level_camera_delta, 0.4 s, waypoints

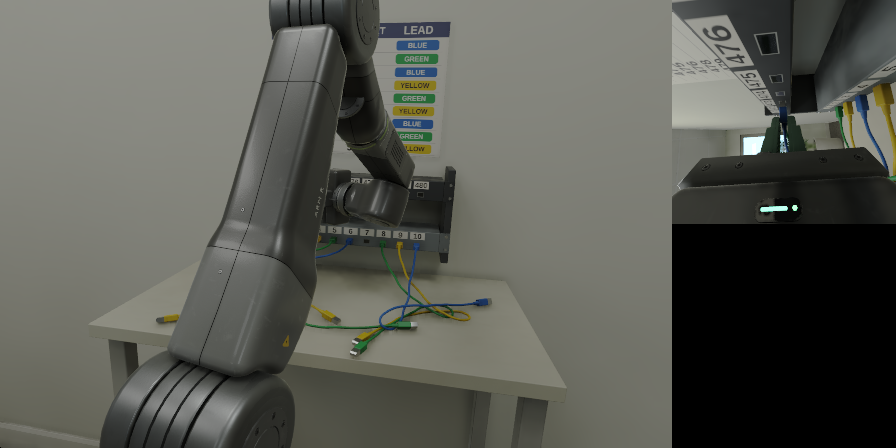R -67 131 911, -72 0 70, 0 100 0, 10. Base. Camera 1144, 1 22 98, 100 -3 0

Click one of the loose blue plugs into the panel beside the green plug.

R502500511500501500490
